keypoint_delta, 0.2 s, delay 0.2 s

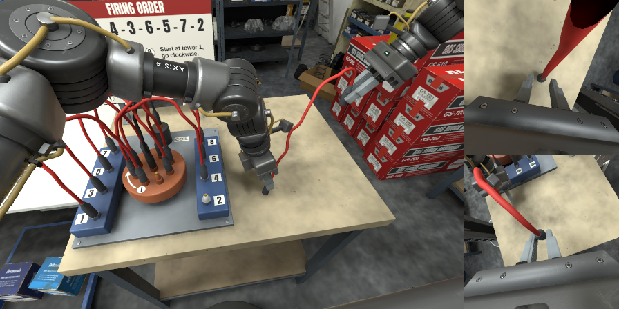R 294 288 465, -56 83 1, 2 0 100, 18. L 92 458 326, 30 95 -6, 23 -14 -96, 32. Base. Head -10 48. Camera 513, 0 74 67, 100 0 0

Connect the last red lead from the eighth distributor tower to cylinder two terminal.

R500499499500501518499501482 L506520498500500501500500501 B500500500
